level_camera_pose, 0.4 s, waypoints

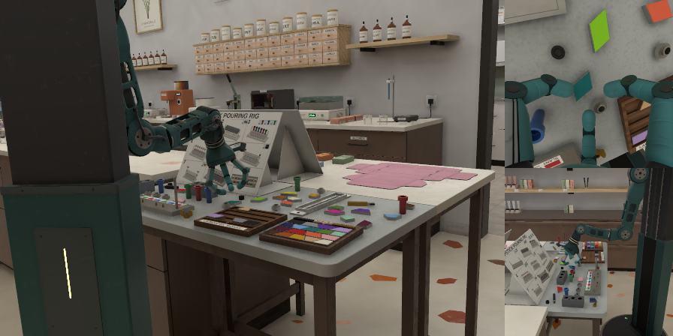R -76 321 1369, 28 95 -12, 8 -15 -98, 42, tips 0 -30 137, 25 15 136, -25 15 137. Base. Camera 362, -1 18 98, 100 5 0
R481580592528595488508485402042t500500500i500500500m500500500 B500500500

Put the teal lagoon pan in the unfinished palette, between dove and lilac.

R482588592528595487506485401042t500501500i501500501
